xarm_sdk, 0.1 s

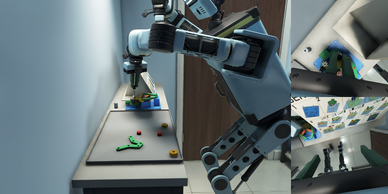R 397 -170 1146, 0 0 -100, 0 -100 0, 110. L 532 7 920, 11 -18 -98, -85 -53 0, 13. Base. Camera 406 1185 1181, 6 -96 -27, -100 -5 -3
right.set_servo_cartesian([397.5, -169.6, 1145.5, -180.0, 0.0, 0.0])
right.set_gripper_position(850)
left.set_servo_cartesian([531.8, 6.6, 920.3, 179.8, -11.9, -57.7])
left.set_gripper_position(101)
base.move(0.0, 0.0, 0.0)

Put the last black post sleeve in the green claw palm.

right.set_servo_cartesian([397.6, -169.5, 1145.4, -180.0, 0.0, 0.0])
left.set_servo_cartesian([531.8, 8.0, 918.3, 179.9, -11.9, -57.7])
left.set_gripper_position(0)
base.move(0.0, -0.1, 0.0)
